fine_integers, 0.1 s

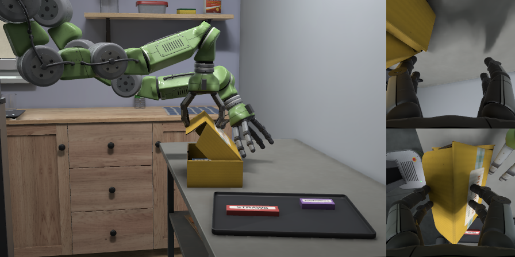R 557 19 163, -2 0 -100, 100 -6 -2, 76, tips 18 -46 147, 18 46 147, -18 46 147, -18 -46 147. L 740 96 68, 45 -31 -83, 56 83 -1, 126, tips 18 74 146, 18 -74 146, -18 -74 146, -18 74 147. Base. Camera 450 -1423 402, 5 98 -18, 100 -5 0
55685,1930,16260,-22739,-21420,224,7631,1848,-4634,14659,1842,4598,14663,-1842,4643,14687,-1842,-4618,14677,74023,9577,6813,7585,24618,-2353,12610,1802,7362,14644,1842,-7378,14630,-1842,-7437,14627,-1842,7433,14661,0,0,0

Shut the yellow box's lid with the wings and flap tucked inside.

56032,1881,14676,-22829,-21505,55,7662,1849,-4645,14665,1842,4637,14660,-1842,4617,14690,-1842,-4518,14577,74053,9616,6798,7584,24620,-2359,12610,1802,7362,14641,1842,-7370,14637,-1842,-7429,14633,-1842,7445,14604,-12,-3,1
